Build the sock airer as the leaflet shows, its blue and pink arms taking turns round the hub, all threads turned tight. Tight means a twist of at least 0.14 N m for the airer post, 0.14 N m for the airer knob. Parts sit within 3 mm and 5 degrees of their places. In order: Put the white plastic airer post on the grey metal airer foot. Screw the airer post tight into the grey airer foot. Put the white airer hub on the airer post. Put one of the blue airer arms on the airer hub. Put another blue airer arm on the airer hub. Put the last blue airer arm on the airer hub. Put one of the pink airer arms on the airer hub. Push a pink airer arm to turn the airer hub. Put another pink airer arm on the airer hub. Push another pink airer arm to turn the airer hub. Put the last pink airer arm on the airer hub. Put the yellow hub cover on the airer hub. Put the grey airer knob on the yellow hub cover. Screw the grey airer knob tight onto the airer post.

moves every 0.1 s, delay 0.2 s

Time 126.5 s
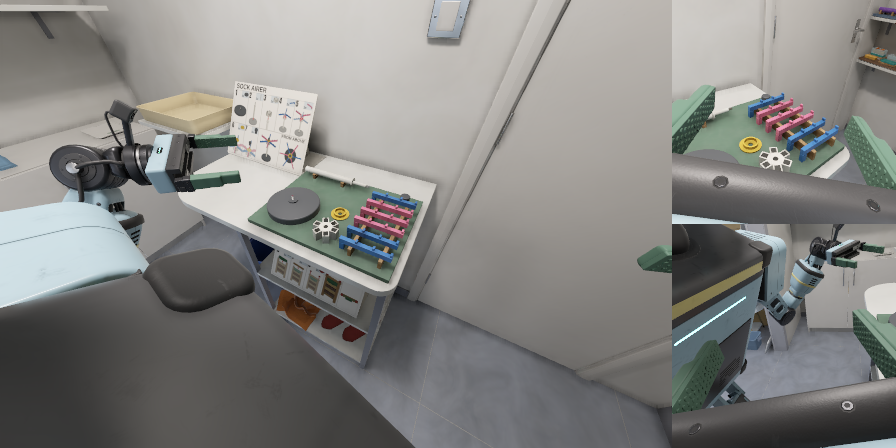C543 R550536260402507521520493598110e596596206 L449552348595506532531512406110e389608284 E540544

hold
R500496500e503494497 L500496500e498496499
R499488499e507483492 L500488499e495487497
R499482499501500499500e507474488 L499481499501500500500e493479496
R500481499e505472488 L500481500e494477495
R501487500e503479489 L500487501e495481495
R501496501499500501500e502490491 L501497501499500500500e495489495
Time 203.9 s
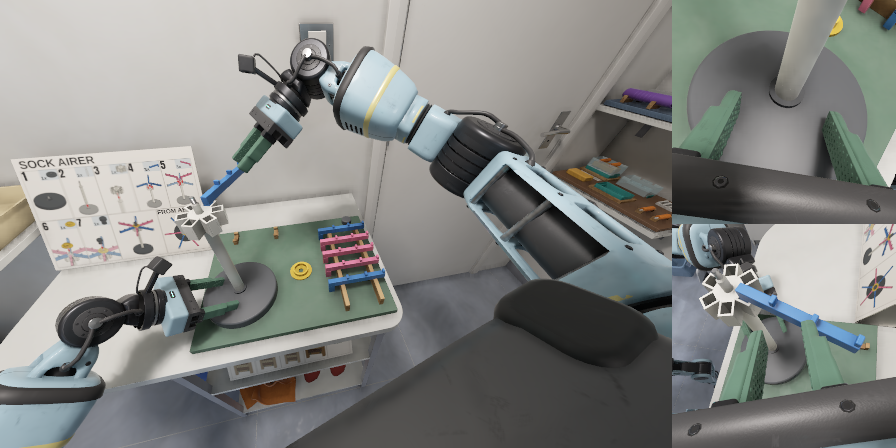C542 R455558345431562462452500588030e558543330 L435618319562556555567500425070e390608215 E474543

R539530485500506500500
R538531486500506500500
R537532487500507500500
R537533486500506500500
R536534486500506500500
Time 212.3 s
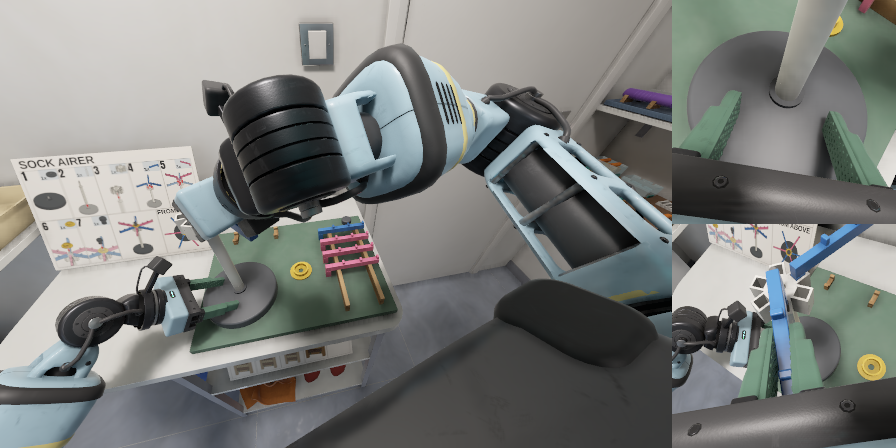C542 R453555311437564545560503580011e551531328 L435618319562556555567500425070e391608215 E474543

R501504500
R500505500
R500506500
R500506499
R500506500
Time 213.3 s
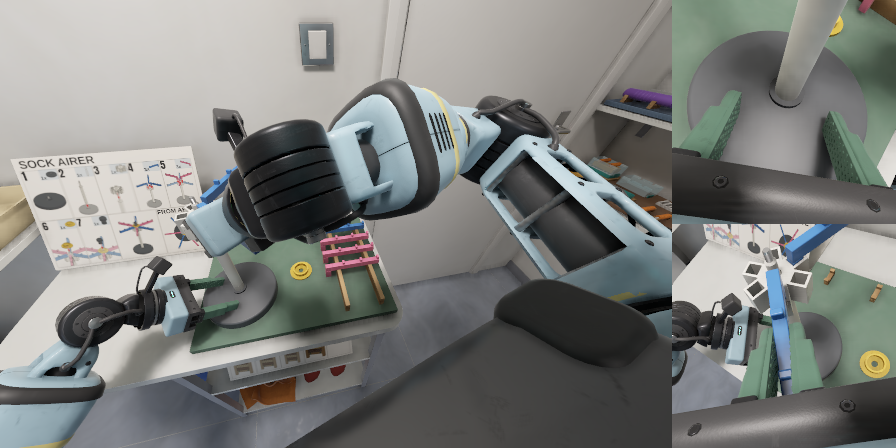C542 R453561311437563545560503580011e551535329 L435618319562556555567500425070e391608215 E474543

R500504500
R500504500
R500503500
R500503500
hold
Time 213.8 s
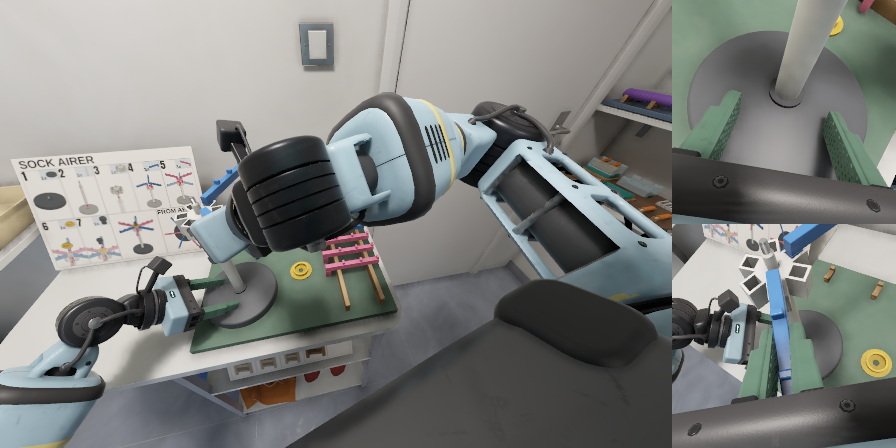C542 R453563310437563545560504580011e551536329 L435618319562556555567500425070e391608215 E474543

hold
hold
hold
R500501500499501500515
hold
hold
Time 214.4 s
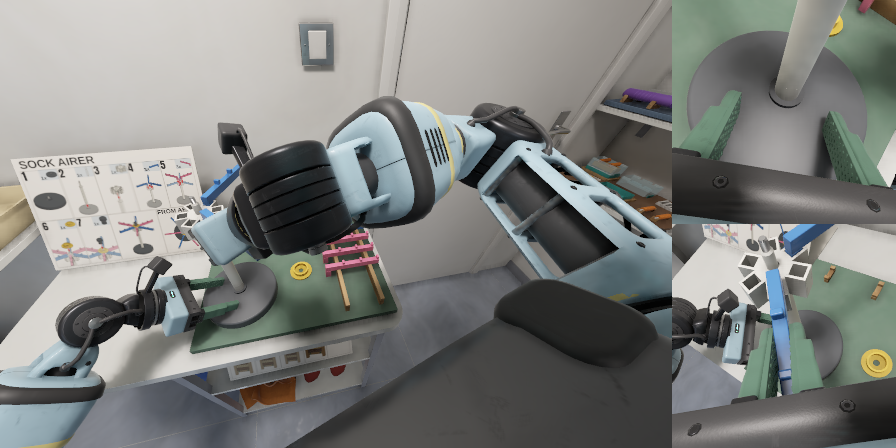C542 R453563310437563545561504579015e551537329 L435618319562556555567500425070e391608215 E474543

hold
R500499501500499500540
R502499503500497500540
R505500506500494500532
R508500509500491500500e525502500
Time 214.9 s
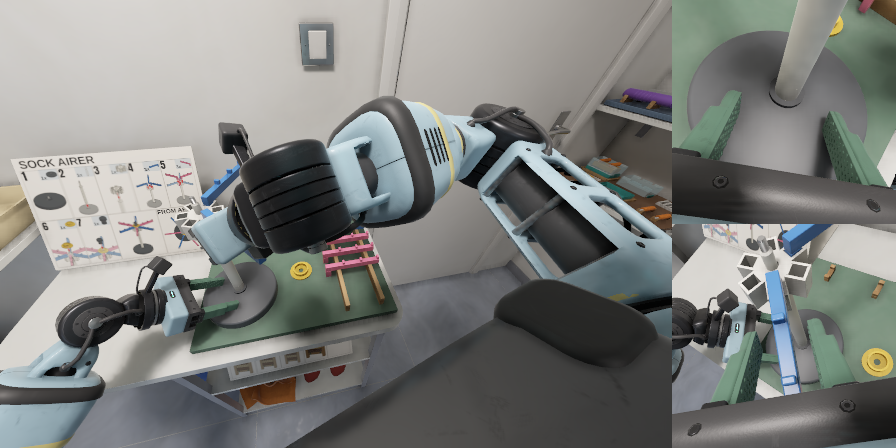C542 R454563311436563544559504580054e553537329 L436618319562556555567500425070e391608215 E474543

R509500512500489500500
R509500514500487500500
R508501517500486500500
R507501521500484500500
R505501523500483499500
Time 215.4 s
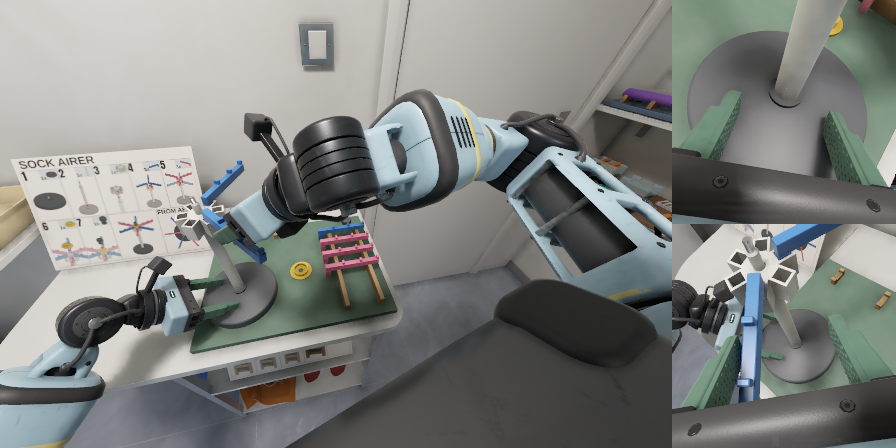C542 R458564318428563529541504591072e569540329 L435618319562556555567500425070e391608215 E474543

R503500524500482500500
R500500524500482500500
R497500525501482500500
R494500524501482500500e492505502
R490500522500482500500e486506503
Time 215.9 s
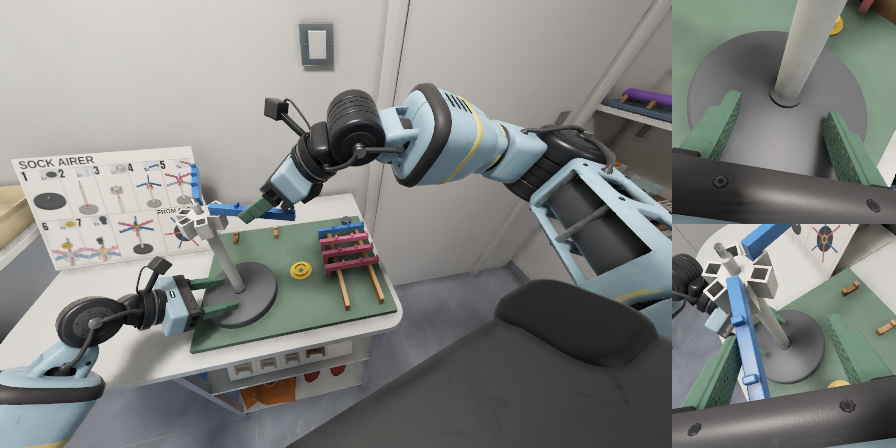C542 R459564331423563504509504600072e577544327 L435618319562556555567500425070e390608215 E474543

R488500521500483500500
R485501520500482500500
R483502518500482500500
R481500516501483500500
R480500514501484500500
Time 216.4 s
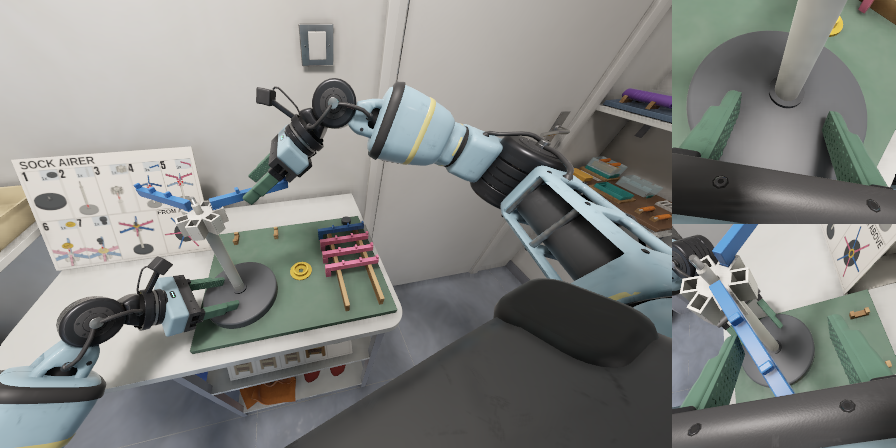C542 R451564343425563478476505597072e563549330 L435618319562556555567500425070e391608215 E474543

R480500510500485500500
R482500508500487500500
R484500506501490500500
R487500504501492500500
R490501502500494500500
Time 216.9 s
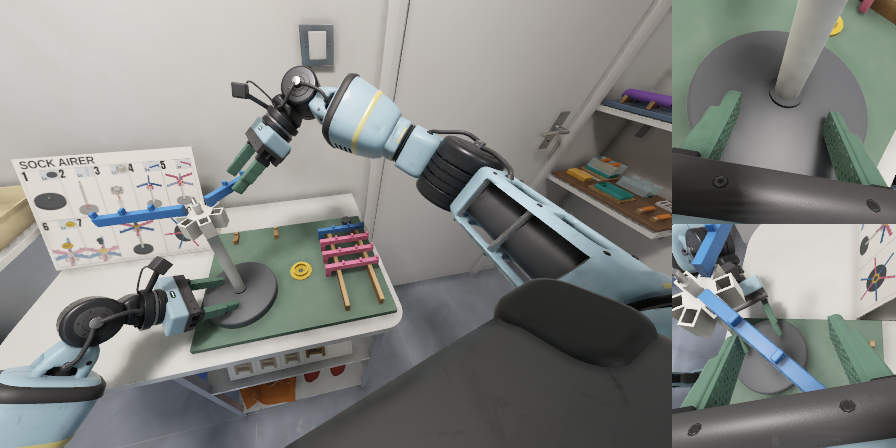C542 R441564348434563458449504586072e540547328 L435618319562556555567500425070e391608215 E474543

R493501501500496500500
R496500501500498500500
R499499501500499500500
R500500500
hold
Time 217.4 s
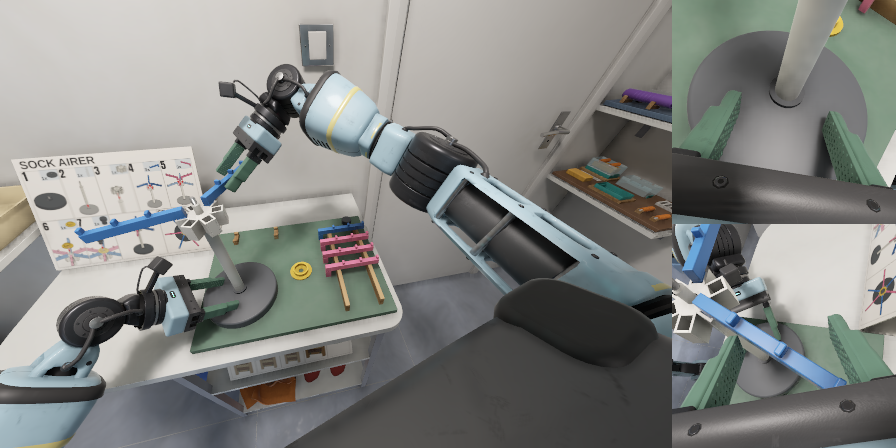C542 R438564349437563454444504583072e531545326 L435618319562556555567500425070e391608215 E474543

R501499501
R502490502
R505479503500501500460
R513472506501503500460
R523473510501505499465
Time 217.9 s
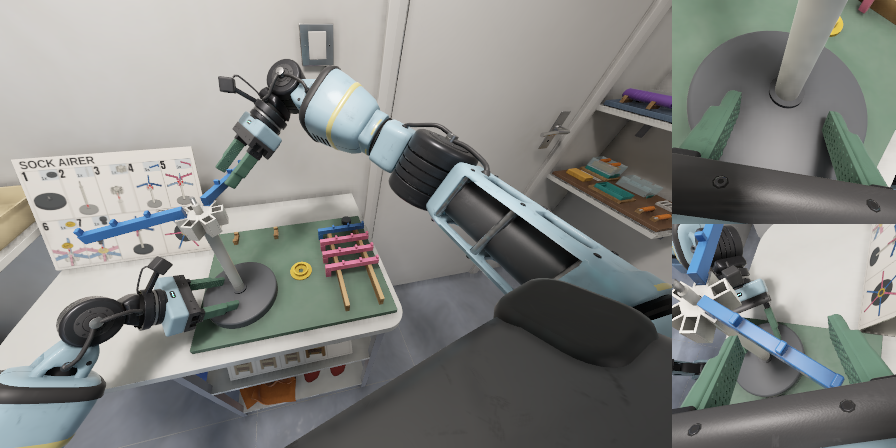C542 R439560349437563455445504583065e531543325 L435618319562556555567500425070e391608215 E474543

R535491514501507499500
R543511516502509499500
R545526517502510498500
R542530516501509498500
R540535514501508499500
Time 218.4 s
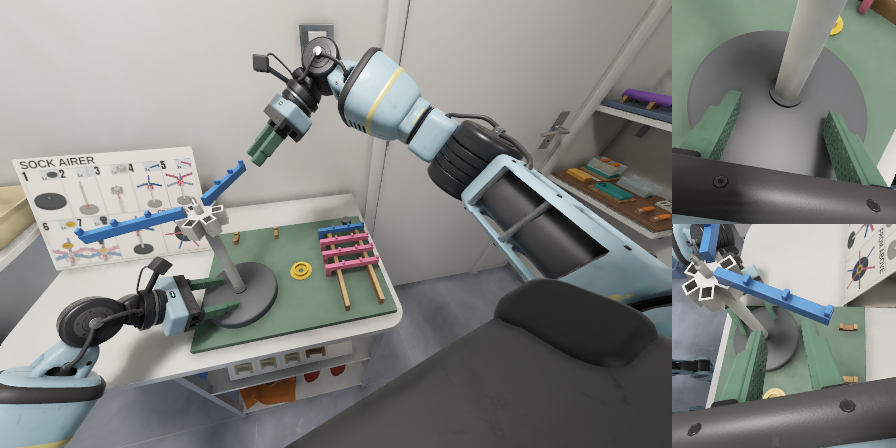C542 R458559357432566466458503591030e553545330 L435618319562556555567500425070e390608215 E474543

R538537513502508499500
R537538513502507499500
R535539513501507498500e534514493
R533542512501506498500e530513492
R532543512501505499500
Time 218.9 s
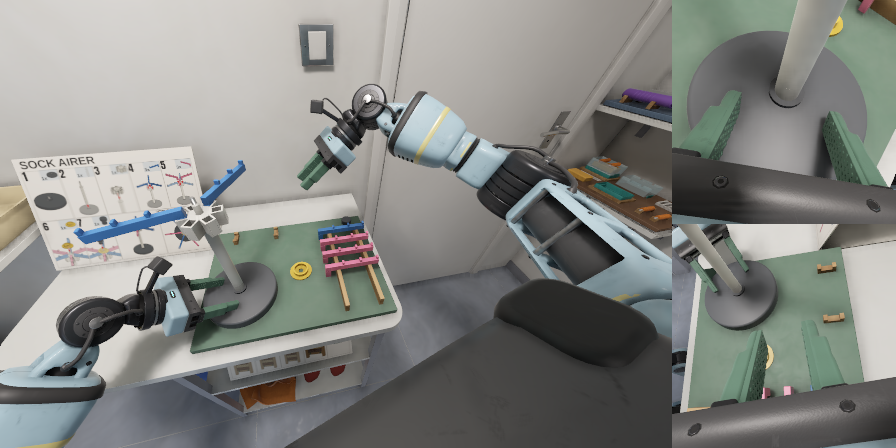C542 R479579364430568478472501596030e575555327 L435618319562556555567500425070e390608215 E474543

R530544511501504500500
R527545510500504499500
R521543508500503499500
R514540507
R507531504501501500500
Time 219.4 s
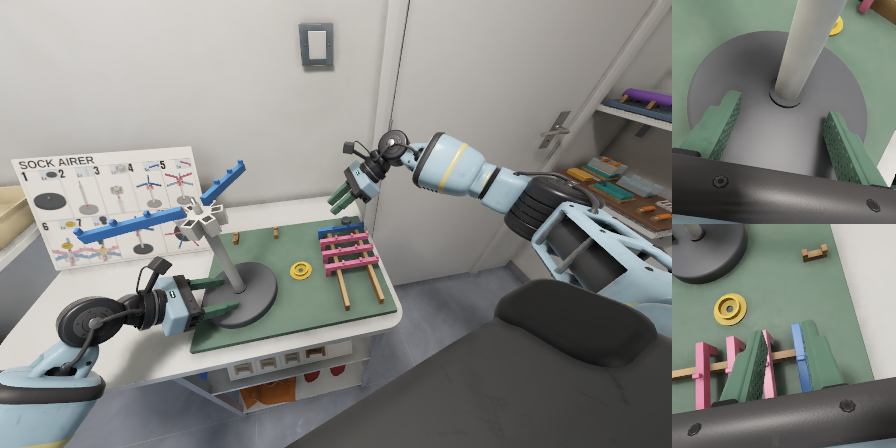C542 R494603369429569485479500598030e586564323 L435618319562556555567500425070e390608215 E474543

R503521501
R501510500
R500503500
hold
hold
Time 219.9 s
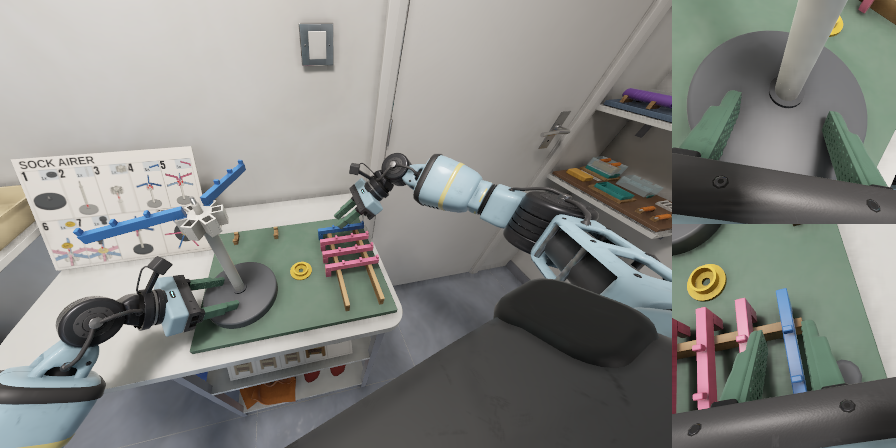C542 R496613370429569486480499598030e587568321 L435618319562556555567500425070e391608215 E474543

R499507501499499499489
R498514502
R498519502
R499520501
R500517500
R501512500
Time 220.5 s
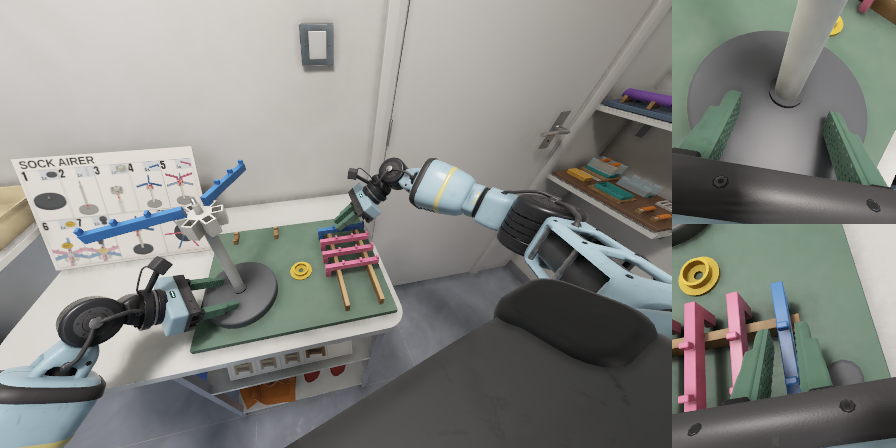C542 R496619371430570485479501598019e584571322 L435618319562556555567500425070e391608215 E474543

R500506500
hold
R500500500
R500500500500500500481
hold
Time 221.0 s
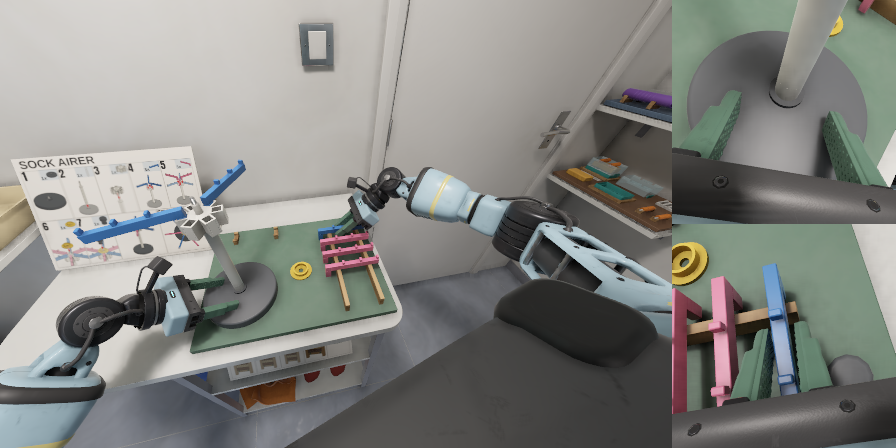C542 R496623371430570485479501598019e583573321 L435618319562556555567500425070e391608215 E474543

hold
hold
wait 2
R500490500
R499478499
R497467496500502500500e510483502
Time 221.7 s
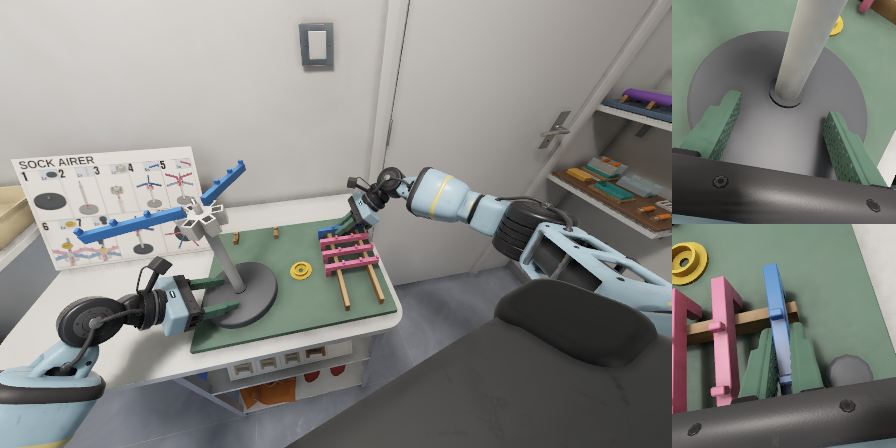C542 R496623371430570485479501598011e583572321 L435618319562556555567500425070e391608215 E474543

R493461491500504500500e513480501
R489457486500506500500
R486455482500508500500
R484457480500509500500
R482458478500510500500
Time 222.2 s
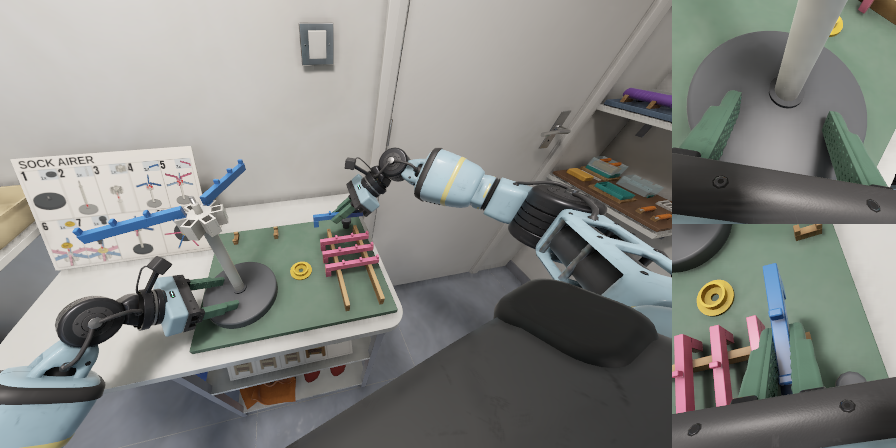C542 R492603366429570490487500599011e590562321 L435618319562556555567500425070e391608215 E474543

R481459476499511500500
R481460475499511499500
R481461474500511499500
R480463472500512500500
R479465471499513500500e489477505
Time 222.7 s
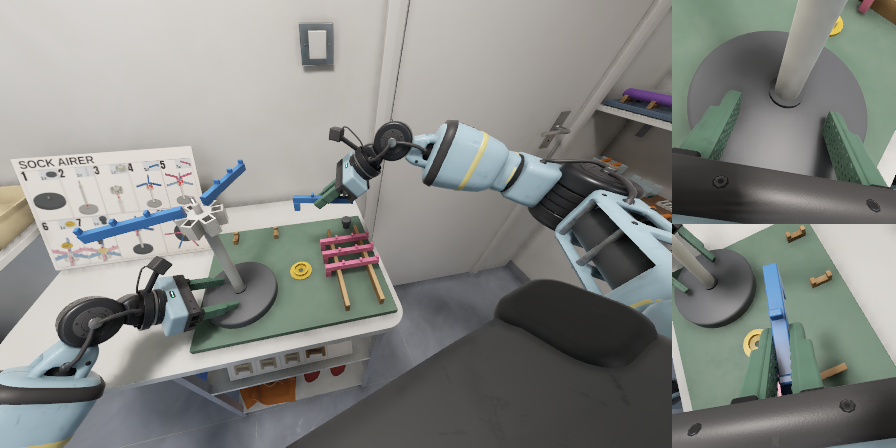C542 R482580353429571504506500600011e591552322 L435618319562556555567500425070e391608215 E474543

R478466470499513500500
R477468468499513500500
R477471467499513500500
R477472466500514500500
R476475464500514499500
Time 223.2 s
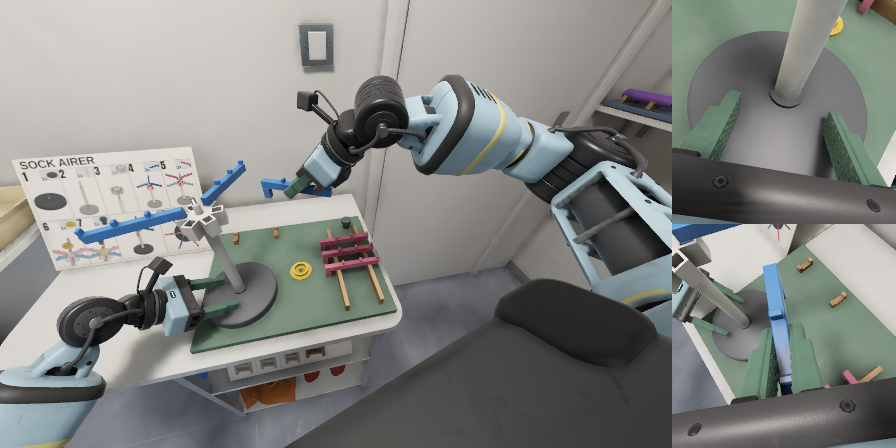C542 R469561335433571522532501595011e580540326 L435618319562556555567500425070e391608215 E474543

R475480462499514499500e455471503
R476484461499515500500e452469499
R478492464500514500500e454474496
R482500469500511500500
R489508481499507500500
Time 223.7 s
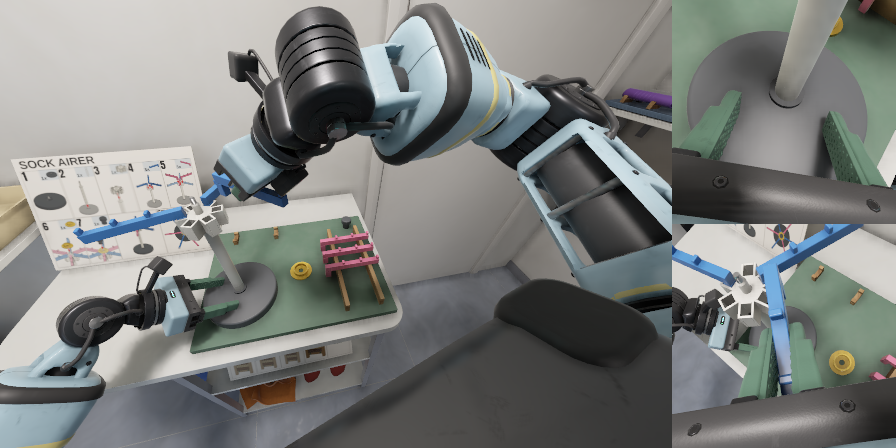C542 R457551317441572537554500584011e556524327 L436618319562556555567500425070e391608215 E474543

R495512492499504500500
R499509498
R500503499500501500500
hold
hold
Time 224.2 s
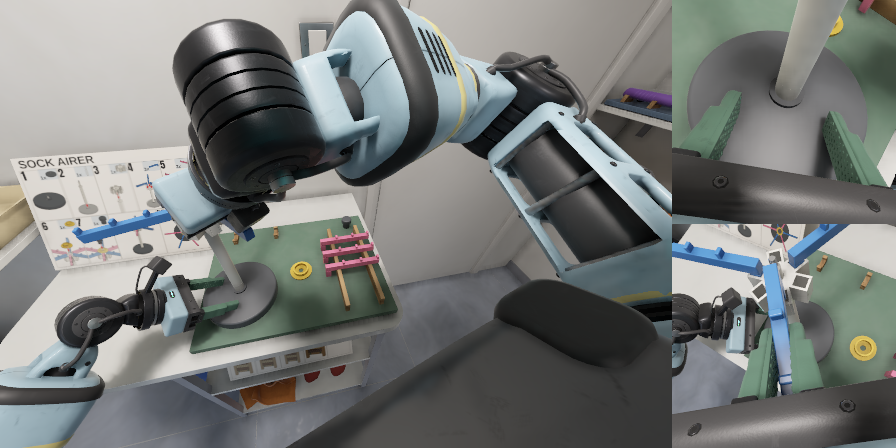C542 R453554309446573543562500578011e548523326 L436618319562556555567500425070e390608215 E474543

hold
R499501501
R499503502
R499504502500500499500
R499504501
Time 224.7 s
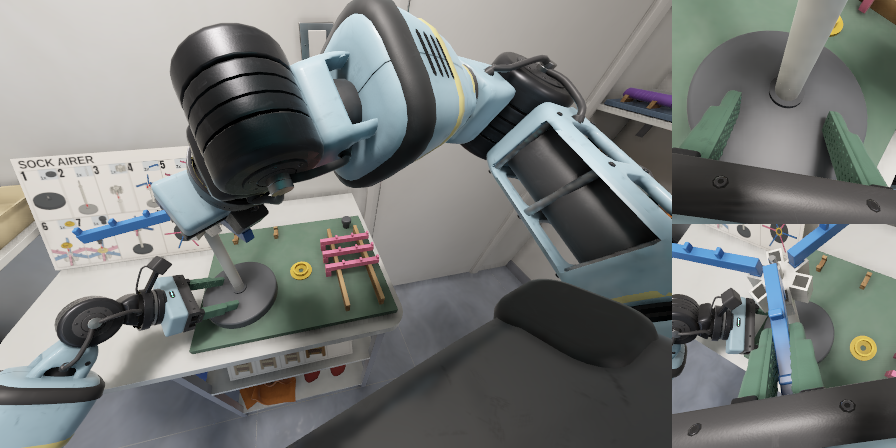C542 R453555310446572543562500578011e548523326 L436618319562556555567500425070e391608215 E474543

R499505500
R499505500
R500505500
R500505500
R500504500
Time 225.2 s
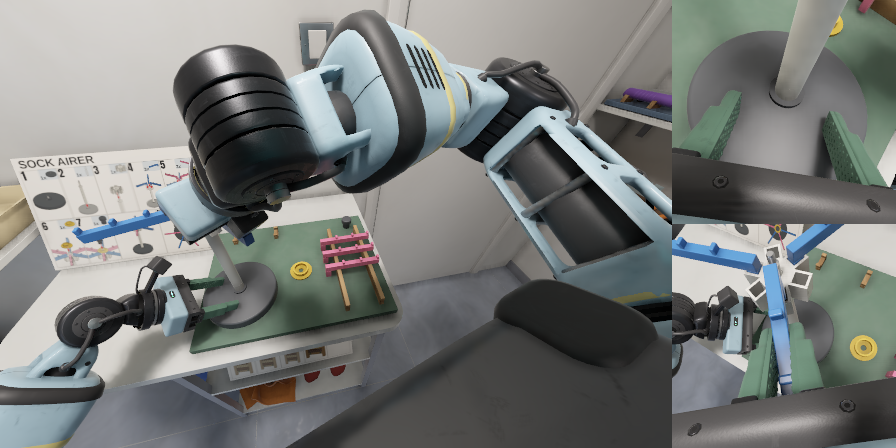C542 R453557310447573543562500578011e547525326 L436618319562556555567500425070e391608215 E474543

R500504500
R501505500
R501505500
R500504500
R500504500
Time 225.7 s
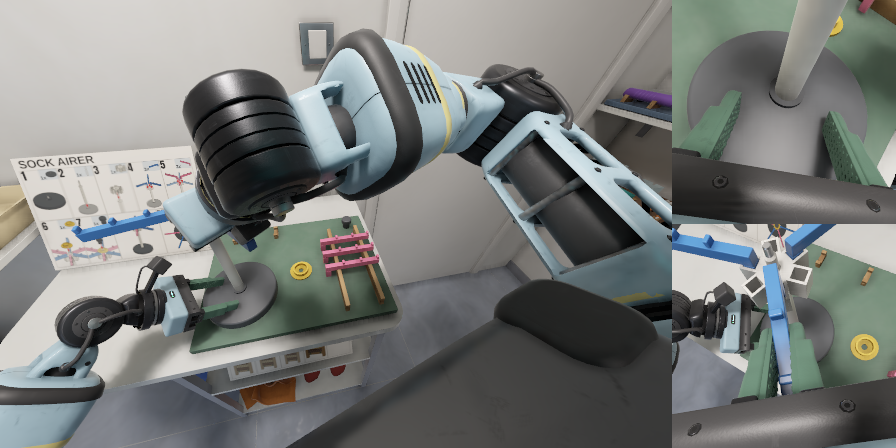C542 R453560310447573543562500578011e548526327 L436618319562556555567500425070e391608215 E474543

R500505500
R500505500
R500504500
R500503500
R500503500
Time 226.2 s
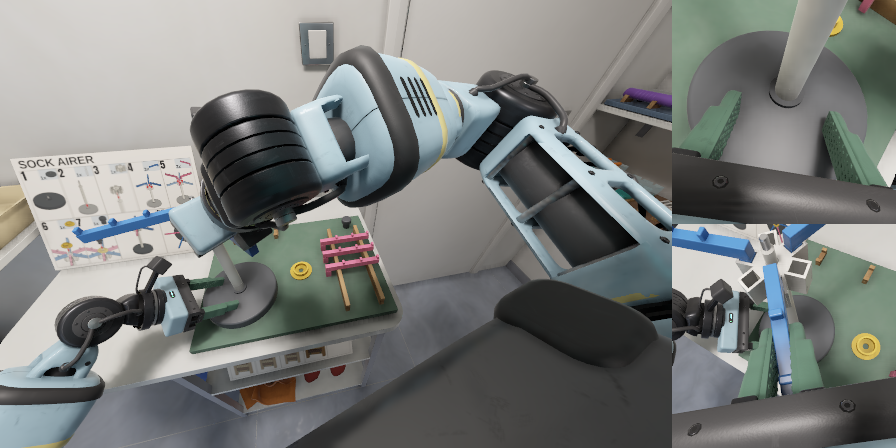C542 R453562310447573543562500578011e547528327 L436618319562556555567500425070e391608215 E474543

R500503500
hold
hold
hold
R500500500500500500519
hold
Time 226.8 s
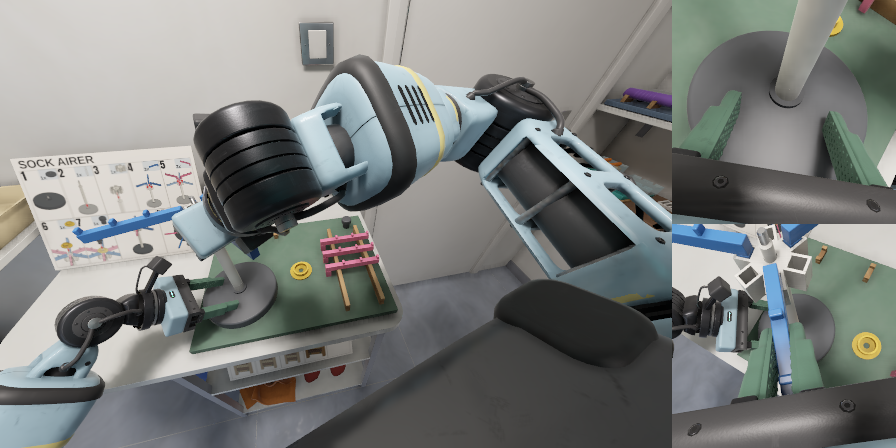C542 R453563310447573543562500578011e547528327 L436618319562556555567500425070e391608215 E474543

hold
hold
R503495498
R508486494
R517478493500498500500e516487499
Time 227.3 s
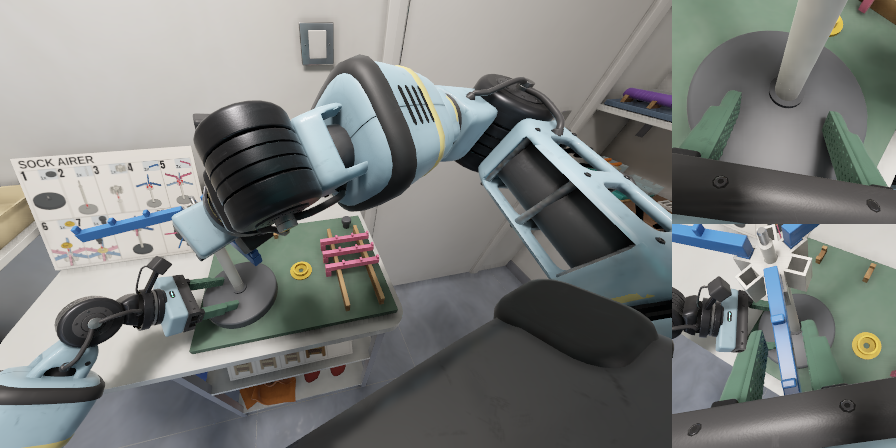C542 R453563310447573543562500578030e548528327 L436618319562556555567500425070e391608215 E474543

R526474496500494501500e533489500
R534480507500490502500e551501501
R540495520500487502500e566517499
R542510528500486502500e574531495
R540519529501485502500e572535488
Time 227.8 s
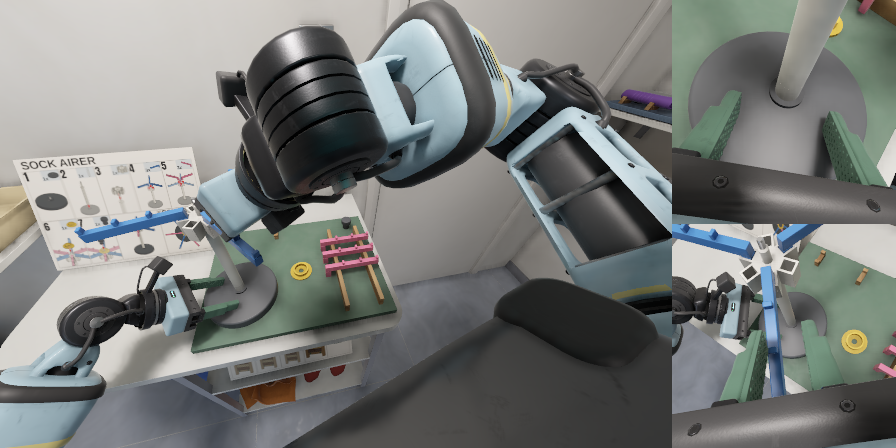C542 R466554310441572537553501585030e569528327 L435619320562556555567500425070e391608215 E474543

R535528527501485502500e564534482
R532535525501485502500e556530477
R529538523501485502500
R527542522501485503500
R524545520501485503500
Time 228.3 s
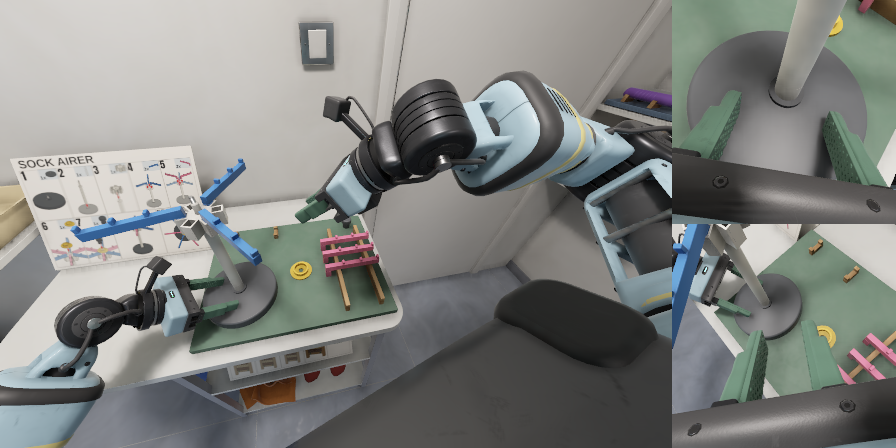C542 R486567325430568519528502596030e602545316 L435618319562556555567500425070e391608215 E474543

R522547518501484502500
R519548516501484502500
R517549514501485502500
R515549511501486502500
R511545509501486502500
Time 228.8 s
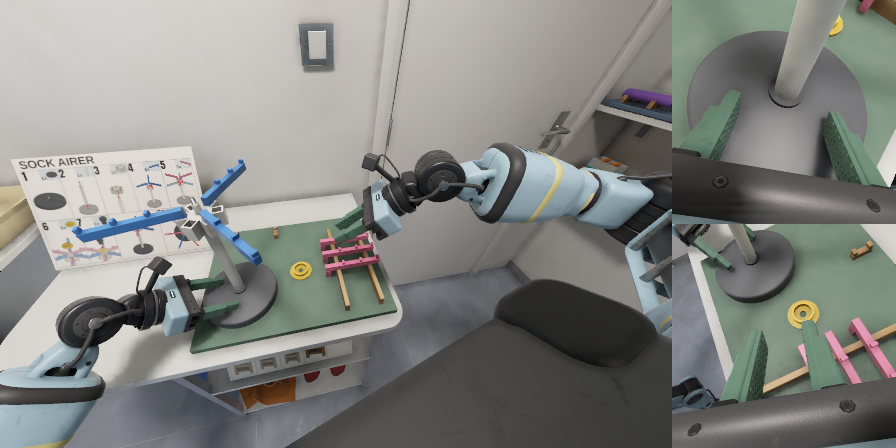C542 R498592334423564499500502600030e612555308 L435618319562556555567500425070e391608215 E474543

R507537506501489502500
R504526503501493501500e495508503
R502516500501496500500
R501506500
R500501500
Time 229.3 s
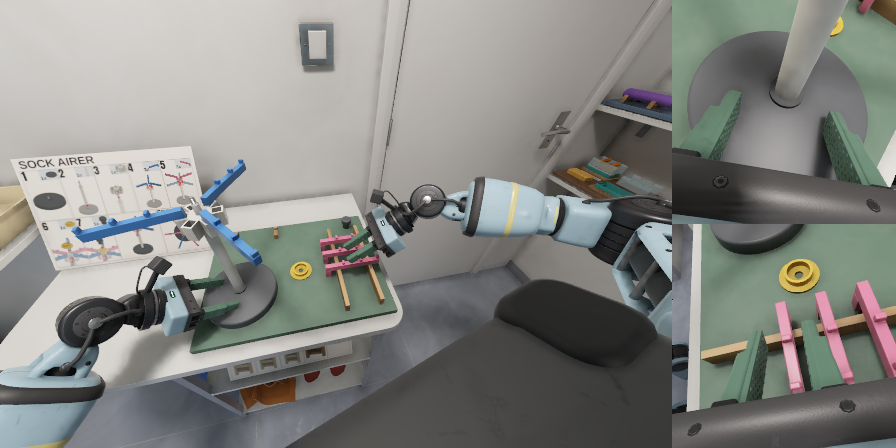C542 R502611338423562485481501598030e610561309 L436618319562556555567500425070e391608215 E474543

R500500500500500500500
hold
hold
R499506500500499500500
R499513499
R499518499
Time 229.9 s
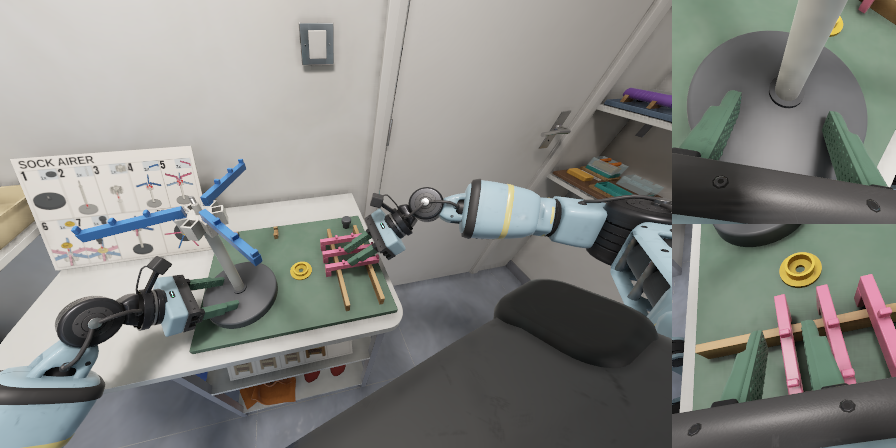C542 R503612338423562484480500598030e610562309 L436618319562556555567500425070e391608215 E474543

R500519500
R500517500
R500512500
hold
hold
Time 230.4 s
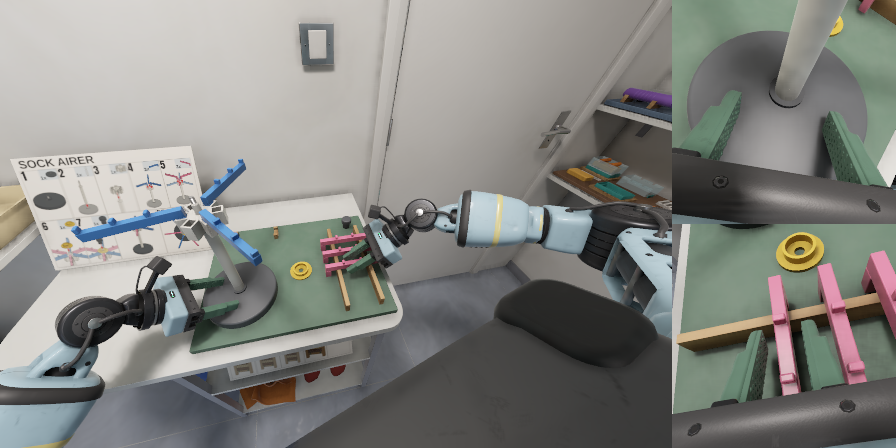C542 R502621338423562483479500598030e608566309 L436618319562556555567500425070e391608215 E474543

R500500500500500501470
hold
hold
hold
hold
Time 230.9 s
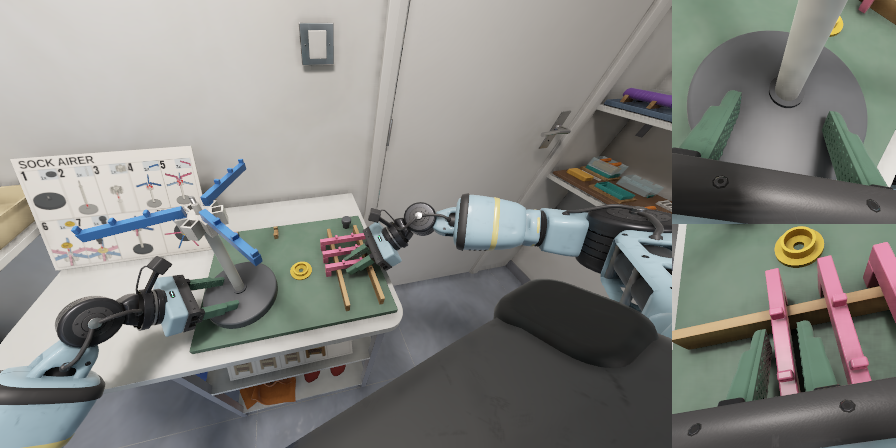C542 R502622338423561484479500598012e608566309 L436618319562556555567500425070e391608215 E474543

hold
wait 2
R500488500
R499476500500499500500
R496463500
R492455500500498499500
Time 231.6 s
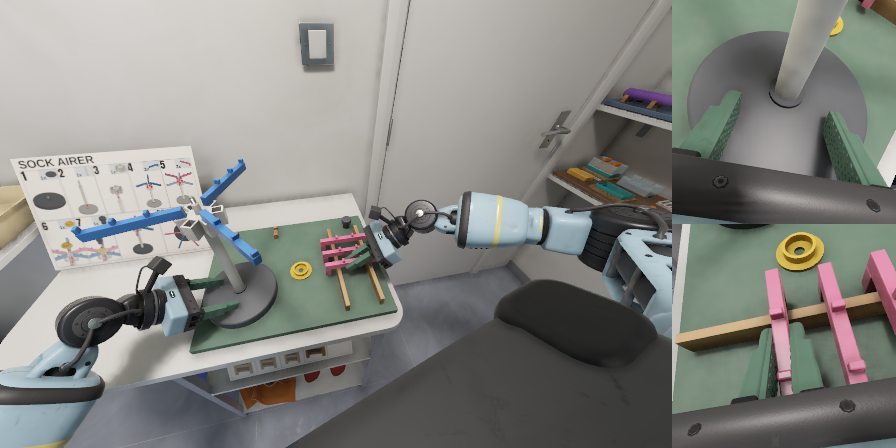C542 R502617338423561483479500598011e609564309 L436618319562556555567500425070e390608215 E474543

R487450499500497499500e494483508
R481448497500497500500e490483511
R477449496500497500500
R474452496500497500500
R471453495500497500500
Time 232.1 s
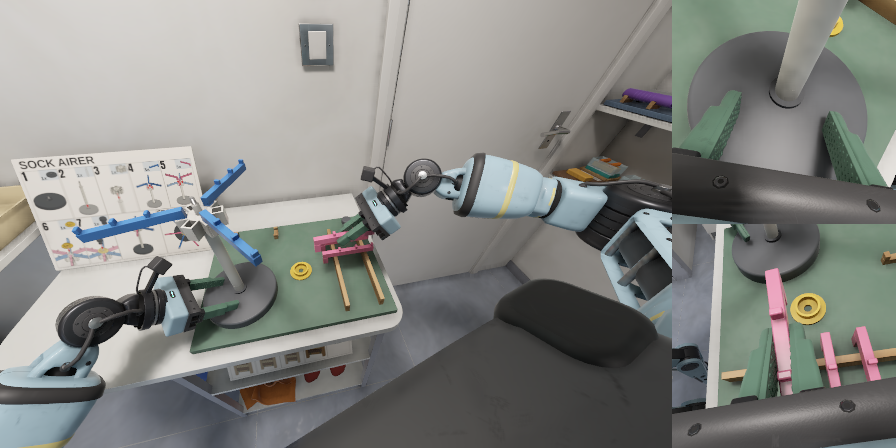C542 R494591337424562480474500597011e605556314 L436618319562556555567500425070e391608215 E474543

R468455494500497500500
R466457493500497500500
R463458492500497501500e464481517
R461461491500497501500e463480515
R460464490500497500500e458481514
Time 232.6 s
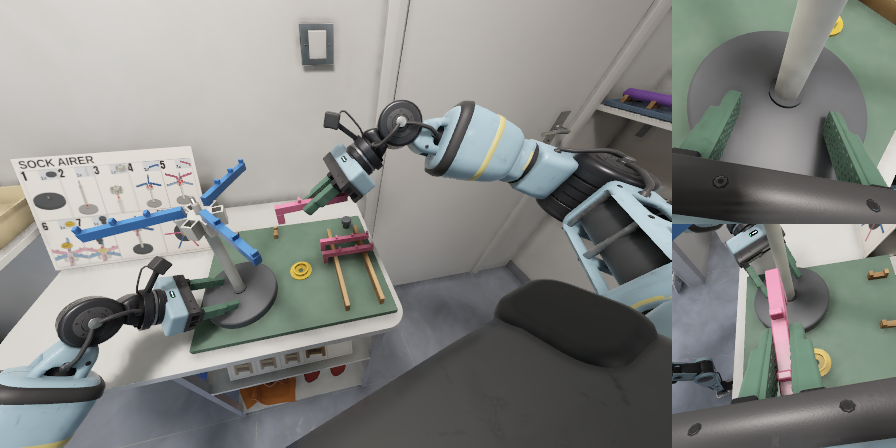C542 R476567333426562475468500595011e589548323 L435618319562556555567500425070e391608215 E474543

R461471490500497500500e459485511
R463478491500498501500e465486507
R474493493500499501500e476493504
R486505496500499500500
R495507499
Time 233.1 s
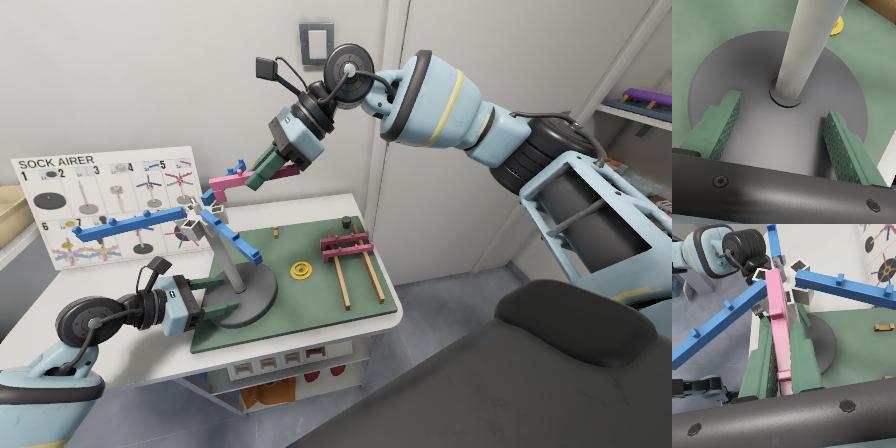C542 R457553329427562472464500593011e570540329 L436618319562556555567500425070e391608215 E474543

hold
hold
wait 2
R501502501499500500500
R501503502
R500503502499500499500
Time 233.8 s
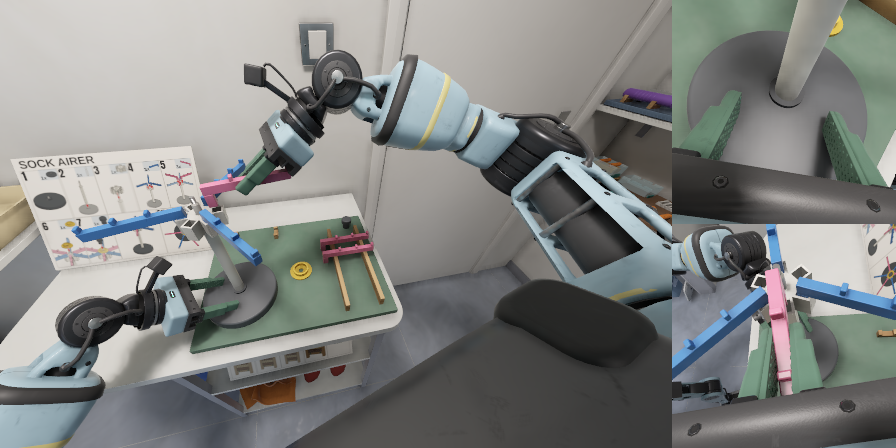C542 R455555328427562471463500593011e568541329 L435618319562556555567500425070e391608215 E474543

R500504501
R500505501
R500506501
R500505500
R500505499
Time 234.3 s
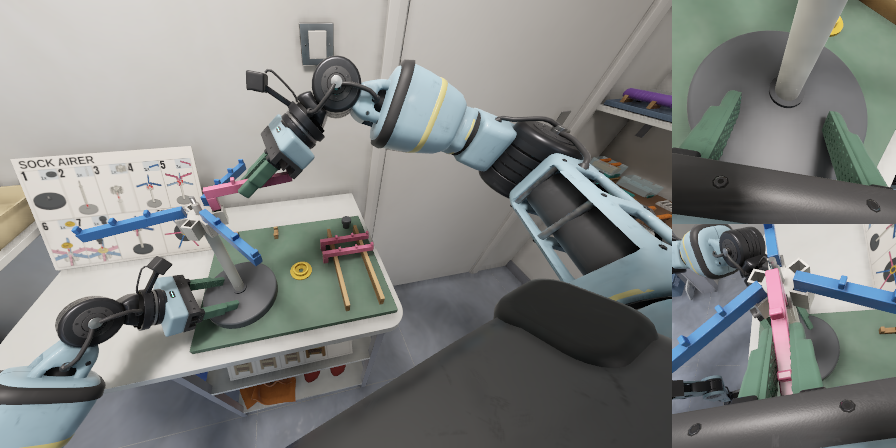C542 R456558329427562470463502593011e568543329 L436618319562556555567500425070e391608215 E474543

R500506500
R500506500
R501506500
R501506500
R500505500
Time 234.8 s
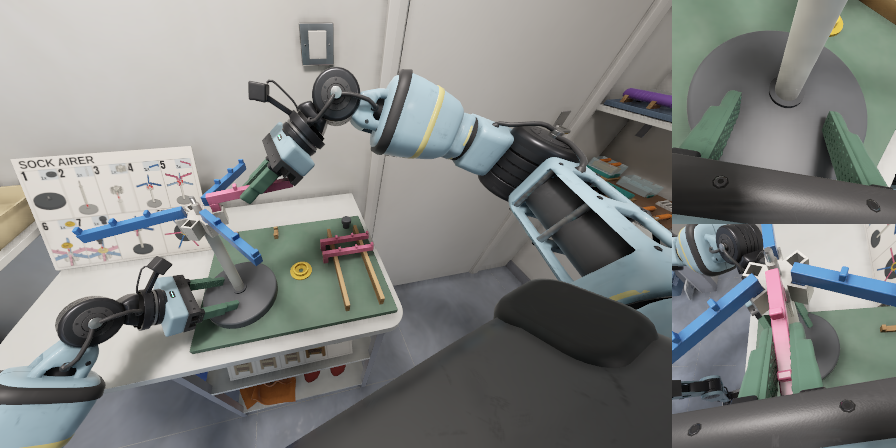C542 R455561329427562470463502593011e569544329 L435618319562556555567500425070e391608215 E474543

R500504500
R500504500
R500503500
R500503500
hold
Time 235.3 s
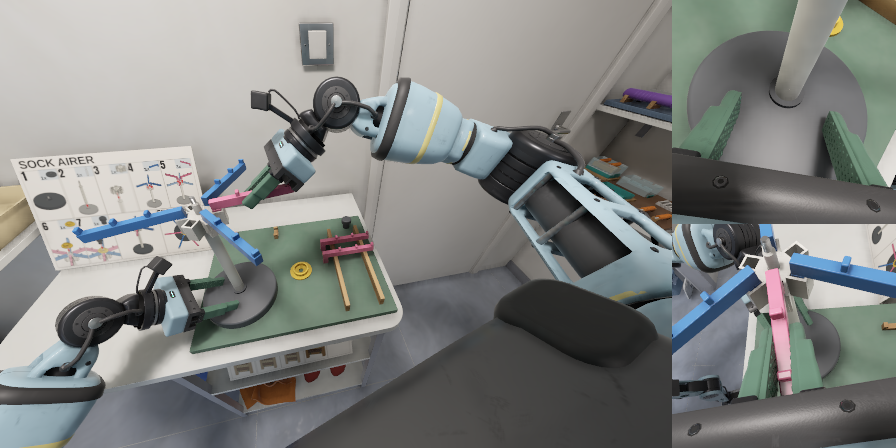C542 R456563329427562470463502593011e569545329 L436618319562556555567500425070e391608215 E474543

hold
R500501500
hold
R500502500
hold
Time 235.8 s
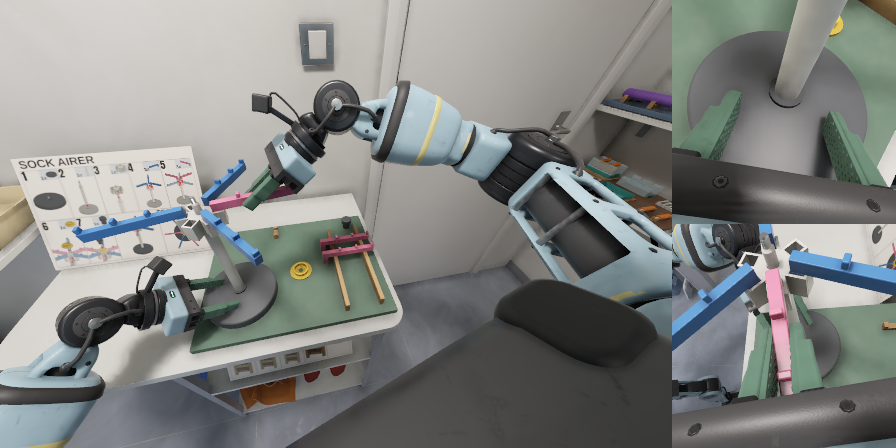C542 R456564329427562470463501593011e569546329 L435618319562556555567500425070e391608215 E474543

R500500500500500500500
hold
hold
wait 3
R500500500500500499515
hold
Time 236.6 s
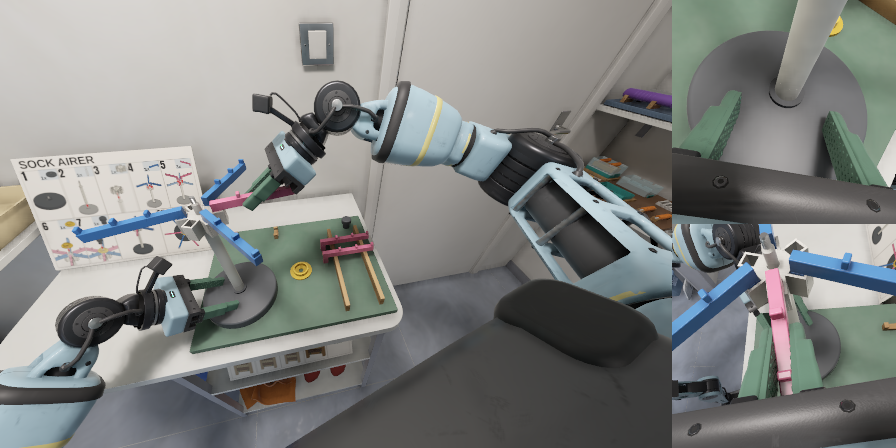C542 R456564329427562470463501593011e569546329 L436618319562556555567500425070e391608215 E474543

hold
hold
R500500501500500500540
R499500508500499500540
R497500515499496500532
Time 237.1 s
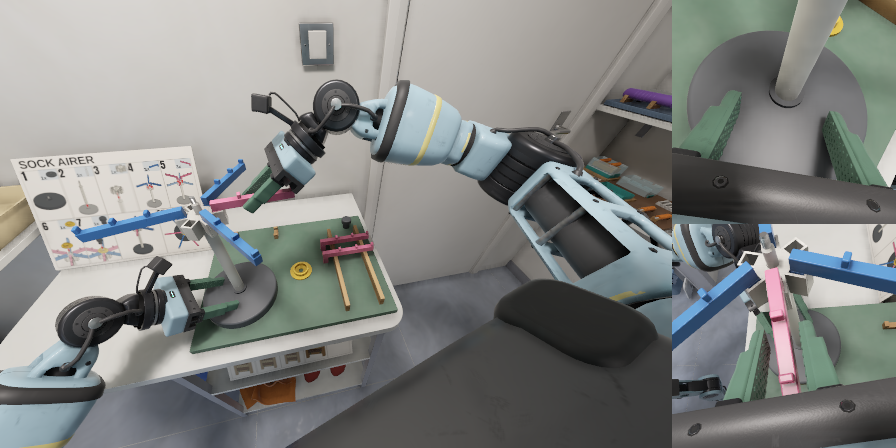C542 R456564329428562470463502593033e569546329 L435618319562556555567500425070e391608215 E474543

R494500520499495500500
R490500522500494500500
R487500521500494500500
R486501520500494500500
R484501518500494500500
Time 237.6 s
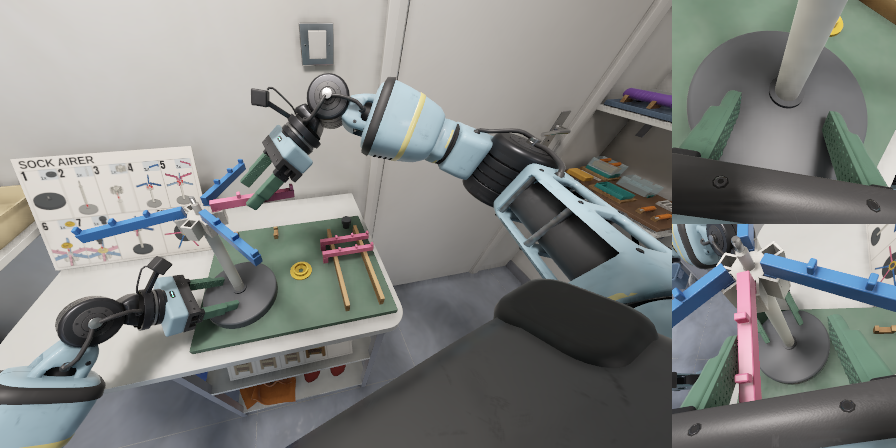C542 R452564338430562464456502590072e559547330 L435618319562556555567500425070e390608215 E474543

R481500516500494500500
R479500513501495500500
R479500511501495500500
R483500507500496500500
R488500504500497500500
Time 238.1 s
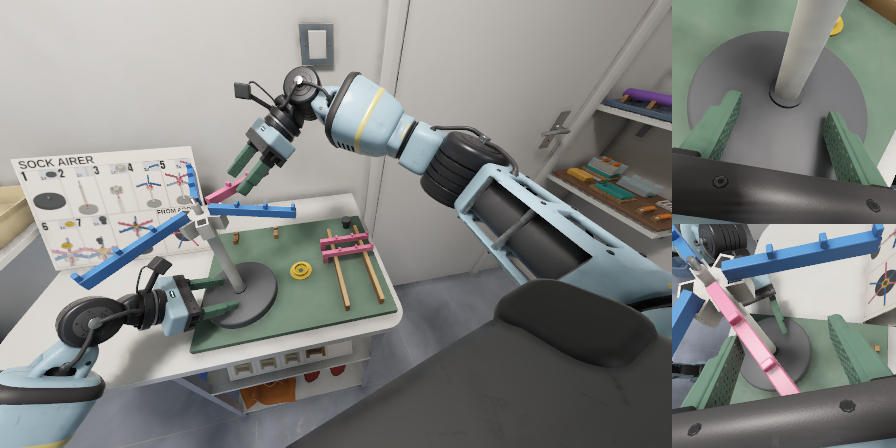C542 R441564348435562456445502584072e538545328 L436618319562556555567500425070e391608215 E474543

R494501502
hold
hold
hold
hold
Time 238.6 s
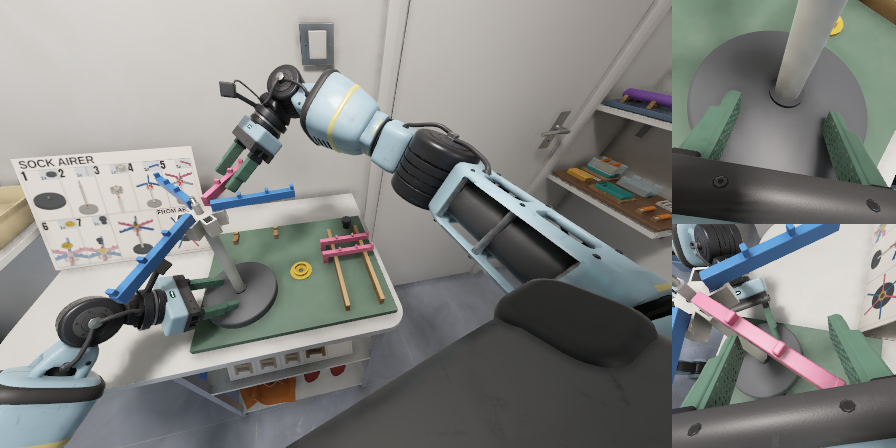C542 R438564348436562454443502582072e532544326 L435618319562556555567500425070e391608215 E474543

hold
hold
R502489501
R505478503500501500460
R515472507500504500460
